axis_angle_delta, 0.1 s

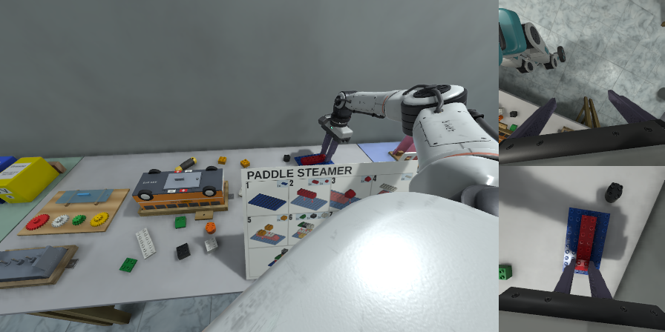R 386 -704 28, 0 0 -100, 90 -44 0, 30. L 254 432 305, 0 0 -100, 0 100 0, 128. Base. Head -39 43. Camera 134 -52 531, 57 -46 -68, -63 -78 0

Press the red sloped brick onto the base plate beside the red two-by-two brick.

right position: 0.0 0.0 -0.1; gripper: 0.0
left position: 0.0 0.0 0.0
base: 0.0 0.0 0.0
